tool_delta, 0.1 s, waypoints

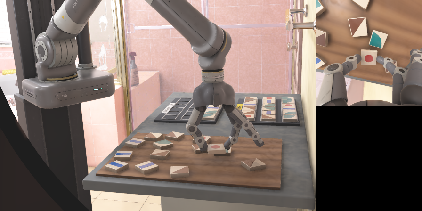R 136 411 1086, 2 100 0, 100 -2 -1, 43, tips 0 -35 176, 30 115 165, 0 31 178, -30 113 166. Base. Camera 472, -1 26 96, 100 6 0

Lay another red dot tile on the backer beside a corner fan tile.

R523501489500500502486t500505499i500495504m500494499r500494503 B500500500
